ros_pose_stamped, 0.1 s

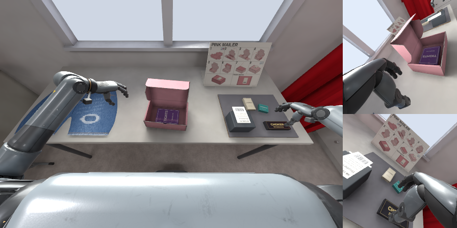R 431 -604 133, 2 0 -100, 100 -2 2, 73, tips 16 2 124, 28 91 125, 6 91 125, -17 92 121. L 513 284 184, 6 -6 -100, -69 72 -8, 64, tips 17 -7 124, 27 -87 125, 6 -87 125, -16 -87 121. Base. Camera 119 0 668, 52 0 -85, 0 -100 0
right_pose: {position: {x: 0.4312, y: -0.6040, z: 0.1333}, orientation: {x: 0.716, y: 0.698, z: 0.007, w: 0.007}}
right_gripper: {position: 0.0728}
right_thumb: {thumb_x: 0.0165, thumb_y: 0.0020, thumb_z: 0.1239}
right_index: {index_x: 0.0276, index_y: 0.0914, index_z: 0.1249}
right_middle: {middle_x: 0.0056, middle_y: 0.0914, middle_z: 0.1246}
right_ring: {ring_x: -0.0166, ring_y: 0.0915, ring_z: 0.1209}
left_pose: {position: {x: 0.5125, y: 0.2842, z: 0.1841}, orientation: {x: -0.373, y: 0.927, z: -0.040, w: 0.014}}
left_gripper: {position: 0.0638}
left_thumb: {thumb_x: 0.0167, thumb_y: -0.0066, thumb_z: 0.1236}
left_index: {index_x: 0.0272, index_y: -0.0870, index_z: 0.1248}
left_middle: {middle_x: 0.0056, middle_y: -0.0869, middle_z: 0.1247}
left_ring: {ring_x: -0.0162, ring_y: -0.0870, ring_z: 0.1211}
base: {forward: 0.0000, left: 0.0000, turn_left: 0.000}

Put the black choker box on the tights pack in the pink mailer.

right_pose: {position: {x: 0.4333, y: -0.6422, z: 0.1111}, orientation: {x: 0.716, y: 0.699, z: 0.004, w: 0.011}}
right_gripper: {position: 0.0737}
right_thumb: {thumb_x: 0.0165, thumb_y: 0.0012, thumb_z: 0.1239}
right_index: {index_x: 0.0276, index_y: 0.0916, index_z: 0.1249}
right_ring: {ring_x: -0.0165, ring_y: 0.0916, ring_z: 0.1208}
left_pose: {position: {x: 0.5125, y: 0.2842, z: 0.1840}, orientation: {x: -0.373, y: 0.927, z: -0.039, w: 0.014}}
left_gripper: {position: 0.0642}
left_thumb: {thumb_x: 0.0168, thumb_y: -0.0063, thumb_z: 0.1236}
left_index: {index_x: 0.0277, index_y: -0.0872, index_z: 0.1248}
left_middle: {middle_x: 0.0056, middle_y: -0.0871, middle_z: 0.1247}
left_ring: {ring_x: -0.0167, ring_y: -0.0872, ring_z: 0.1212}
